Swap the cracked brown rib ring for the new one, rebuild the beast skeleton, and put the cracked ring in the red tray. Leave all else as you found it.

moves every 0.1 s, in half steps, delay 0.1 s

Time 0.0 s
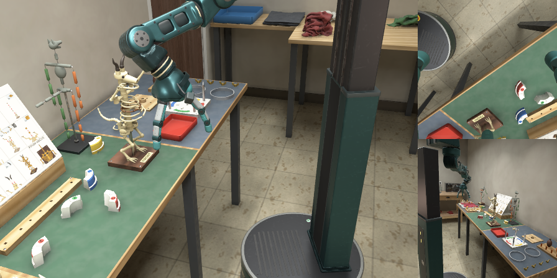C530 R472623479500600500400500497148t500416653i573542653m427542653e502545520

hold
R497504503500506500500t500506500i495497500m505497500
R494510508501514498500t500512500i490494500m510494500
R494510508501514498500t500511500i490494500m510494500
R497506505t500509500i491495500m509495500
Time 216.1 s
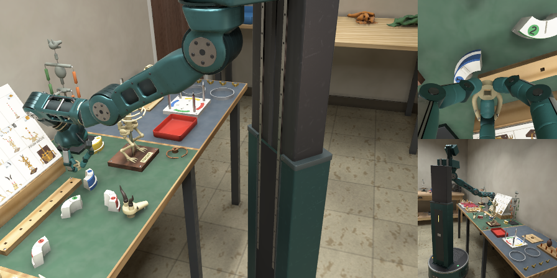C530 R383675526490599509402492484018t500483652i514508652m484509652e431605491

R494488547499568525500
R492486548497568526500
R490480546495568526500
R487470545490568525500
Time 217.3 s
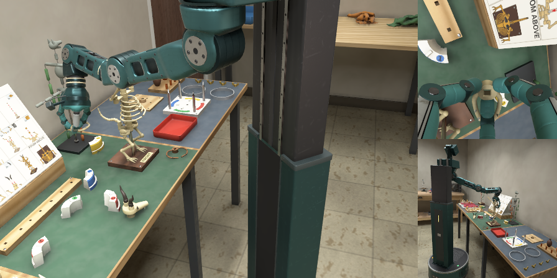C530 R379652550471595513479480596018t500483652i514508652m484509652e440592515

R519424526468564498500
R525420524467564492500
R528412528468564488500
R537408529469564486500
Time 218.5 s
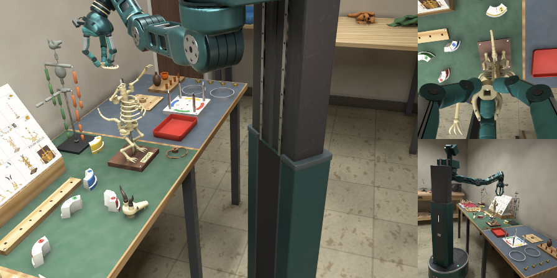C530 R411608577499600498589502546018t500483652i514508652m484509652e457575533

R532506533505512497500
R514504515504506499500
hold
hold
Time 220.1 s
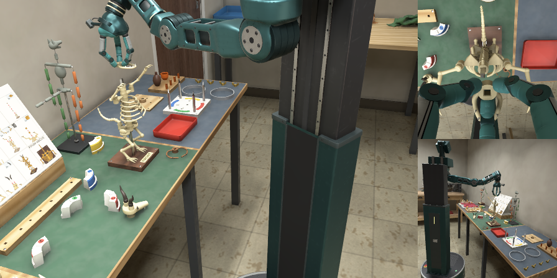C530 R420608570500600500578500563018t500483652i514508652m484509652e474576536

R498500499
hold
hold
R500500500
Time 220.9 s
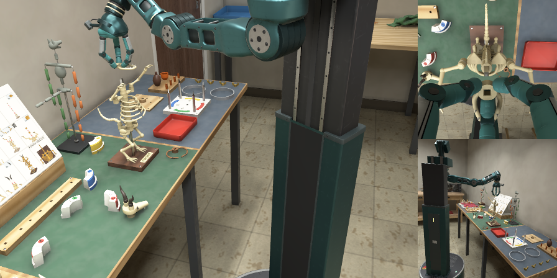C530 R419609569500600500577500564018t500483652i514508652m484509652e475576536

R499510498
R502518499
R502524501
R502520501
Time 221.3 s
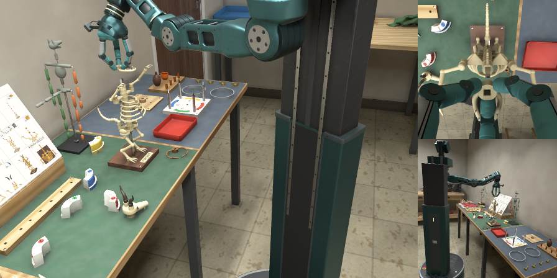C530 R419611569500600500577500564018t500483652i514508652m484509652e475578536

R502514499
hold
hold
hold
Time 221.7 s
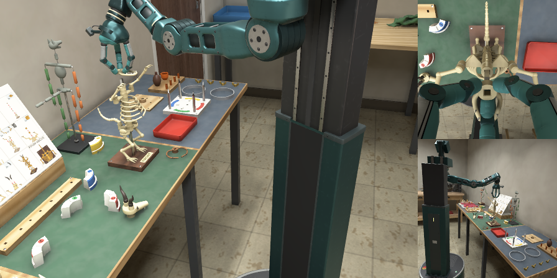C530 R419614569500600500577500564018t500483652i514508652m484509652e475580536

R498514499
R497528497501500498500
R497530497
R498524499502500499500
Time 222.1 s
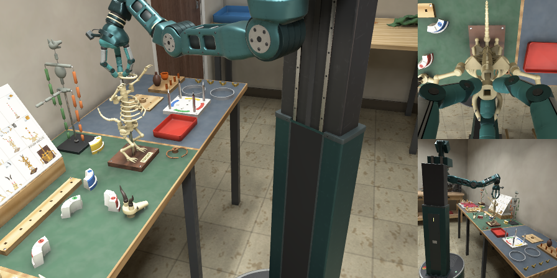C530 R419618569501600501577499564018t500483652i514508652m484509652e475582535

R500524500
R502528499
R500528500t500509495i487492492m513491492
R498520499t500506498i492495496m508495496
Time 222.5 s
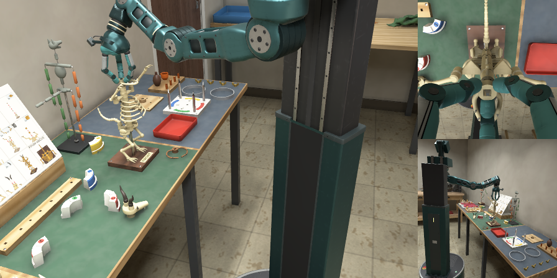C530 R419624569501600501577499564018t500483652i514508652m484509652e476586534

R499510498t500502500i497498499m503498499
Rt500499500i501500500m499500500
hold
Rt500499499i501501499m499501499
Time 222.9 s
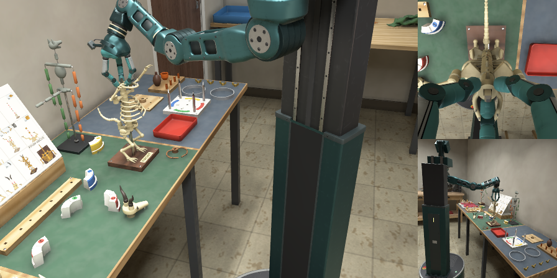C530 R419625569501600501577499564022t500482652i516509653m483510653e476586534

Rt500498500i502501500m498501500
R500500500t500494500i506503500m495503500
Rt500494500i506503500
hold
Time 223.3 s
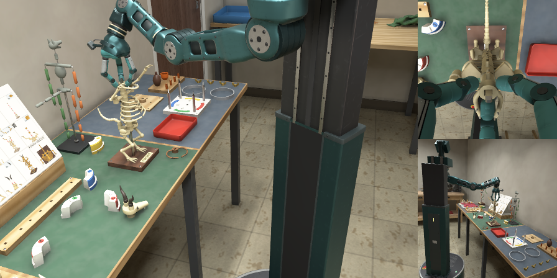C530 R419625569501600501577499564031t500477652i521512653m479512652e476586534

hold
Rt500499501
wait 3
R500488500
R500476500
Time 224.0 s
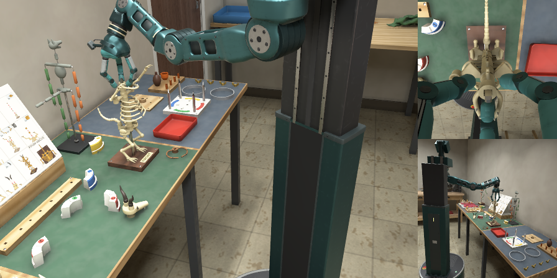C530 R419624569501600501577499564036t500474653i523513653m477513652e476586534

R500460500
R498448494t500497500i502501500m498501500
R486442473t500492500i506504500m493504500
R471446448499502498500t500487500i511506500m489506500
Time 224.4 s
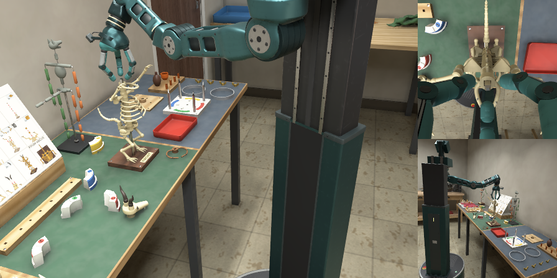C530 R419616568501600501577499564038t500473653i524514653m476514652e474581534

R460462422t500489500i510506500m490506500
R454480407498504499500
R460504397
R471520398
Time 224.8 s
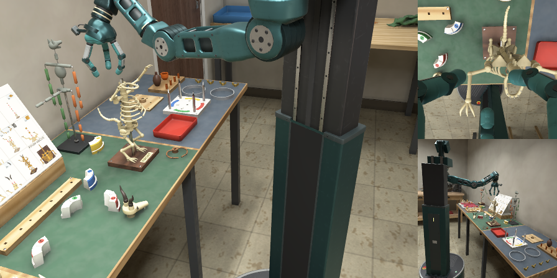C530 R410609551502600500578499562063t500460653i534520653m466520652e467585525

R491544405
R508560413
R520574420
R523578425498498501500
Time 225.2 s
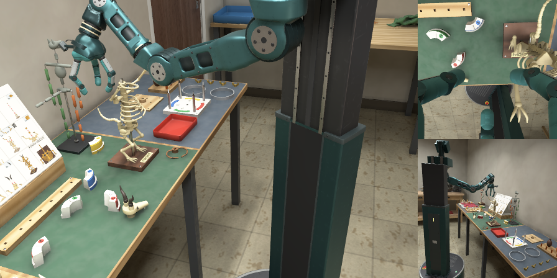C530 R409619532501600500578499562064t500460653i535520653m465520652e468603514

R528580428
R531582430500498500500
R531582432500498500500
R532582433500496500500
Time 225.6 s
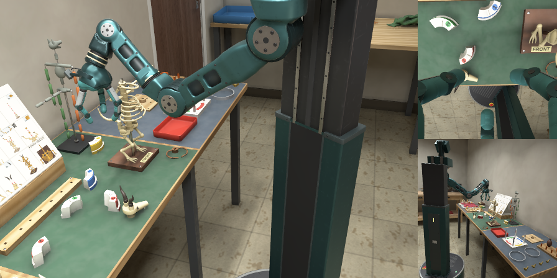C530 R416638515501600500577499564064t500460653i535520653m465520652e476620503

R534582435
R534582435498498501500
R534582435498498501500
R535582437500496500500
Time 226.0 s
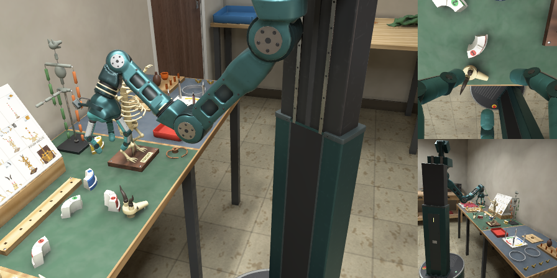C530 R422653503500600500576500565064t500460653i535520653m465520652e487634492

R534578441
R529570447501498502500
R521550461
R514532475498498501500
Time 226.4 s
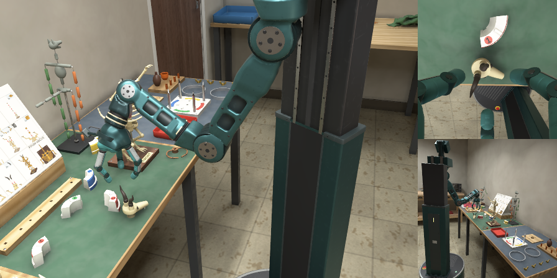C530 R428669491500600500575500566064t500460653i535520653m465520652e499641485

R506514490
R501506498
hold
hold
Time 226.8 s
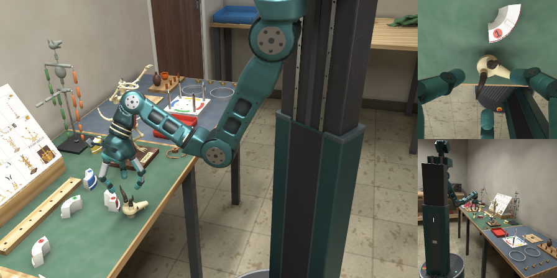C530 R429672489500600500574500567064t500460653i535520653m465520652e500642484

R502514499
R502532499
R502552499502498499500
R502564499
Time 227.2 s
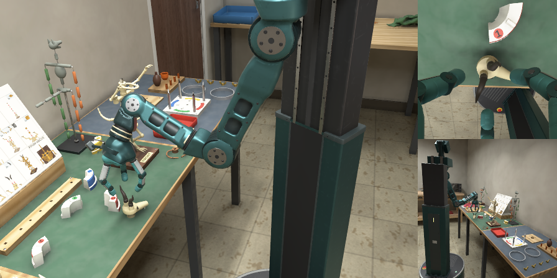C530 R430676489500600500574500567064t500460653i535520653m465520652e502643483

R502572499500500500500
R500570500
R500558500
R500542500
